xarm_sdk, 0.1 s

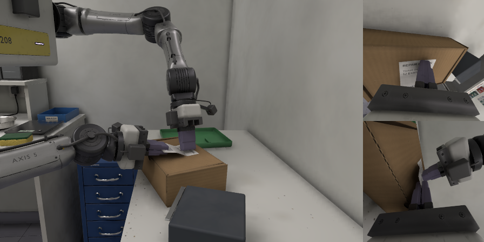R 504 -90 872, 83 53 -17, 14 9 99, 0. L 567 -53 869, 17 -29 -94, 51 -79 34, 0. Base. Camera 621 -644 1084, -12 96 -24, 99 13 3
right.set_servo_cartesian([503.9, -89.9, 872.1, 99.8, 0.0, 122.7])
right.set_gripper_position(3)
left.set_servo_cartesian([567.5, -52.8, 869.3, 160.2, 0.9, 32.5])
left.set_gripper_position(0)
base.move(0.0, 0.0, 0.0)

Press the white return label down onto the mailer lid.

right.set_servo_cartesian([503.8, -89.9, 872.1, 99.8, 0.0, 122.7])
right.set_gripper_position(121)
left.set_servo_cartesian([567.4, -52.9, 864.7, 160.3, 1.1, 32.5])
left.set_gripper_position(4)
base.move(0.1, 0.0, 0.0)
